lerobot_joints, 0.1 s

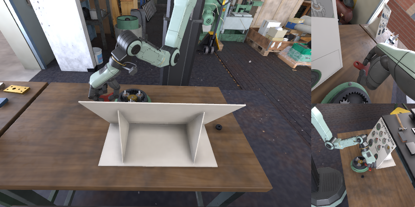R joints 29 17 107 -21 -91 30, 550 -331 82, 1 -1 -100, 40 -91 1, 7, tips 23 38 129, 24 73 131, 8 54 76, -14 52 68. Torso joints 670. Base. Camera 1006 -88 511, -74 -5 -68, -9 99 4
{"j1.pos": 29.3, "j2.pos": 16.6, "j3.pos": 106.6, "j4.pos": -21.2, "j5.pos": -91.4, "j6.pos": 30.3, "grip.pos": 6, "thumb_x.pos": 22.6, "thumb_y.pos": 37.5, "thumb_z.pos": 128.8, "index_x.pos": 23.8, "index_y.pos": 73.2, "index_z.pos": 130.5, "middle_x.pos": 7.7, "middle_y.pos": 54.3, "middle_z.pos": 76.0, "ring_x.pos": -13.6, "ring_y.pos": 52.0, "ring_z.pos": 67.8, "t1.pos": 669.6, "forward.pos": 0.0, "left.pos": 0.0, "turn_left.pos": 0.0}

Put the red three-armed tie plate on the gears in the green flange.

{"j1.pos": 25.3, "j2.pos": 12.2, "j3.pos": 113.1, "j4.pos": -27.2, "j5.pos": -97.8, "j6.pos": 37.8, "grip.pos": 0, "thumb_x.pos": 24.4, "thumb_y.pos": 51.9, "thumb_z.pos": 121.6, "index_x.pos": 26.6, "index_y.pos": 58.6, "index_z.pos": 122.7, "middle_x.pos": 7.8, "middle_y.pos": 53.9, "middle_z.pos": 76.3, "ring_x.pos": -13.6, "ring_y.pos": 52.0, "ring_z.pos": 67.9, "t1.pos": 669.7, "forward.pos": 0.0, "left.pos": 0.0, "turn_left.pos": 0.0}
